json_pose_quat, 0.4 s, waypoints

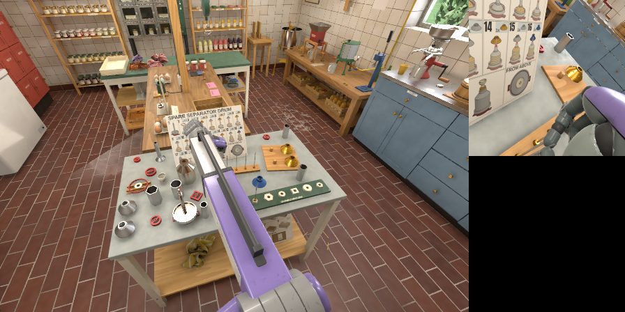R 708 -252 151, 0 0 -100, 0 -100 0, 0, tips 18 39 103, 20 54 103, 6 33 72, -8 29 66, -17 31 58. Base. Camera 25 123 833, 61 -43 -67, -57 -82 0
{"arm": {"position": [0.708, -0.252, 0.151], "rotation": [0.000, -1.000, 0.001, 0.000], "gripper": 0.000, "thumb": [0.018, 0.039, 0.103], "index": [0.020, 0.054, 0.103], "middle": [0.006, 0.033, 0.072], "ring": [-0.008, 0.029, 0.066], "little": [-0.017, 0.031, 0.058]}, "base": [0.000, 0.000, 0.000]}

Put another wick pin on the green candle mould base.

{"arm": {"position": [0.698, -0.256, 0.160], "rotation": [0.000, -1.000, 0.005, 0.000], "thumb": [0.018, 0.042, 0.101], "index": [0.020, 0.051, 0.101], "middle": [0.006, 0.032, 0.073], "ring": [-0.008, 0.029, 0.065], "little": [-0.017, 0.031, 0.059]}}
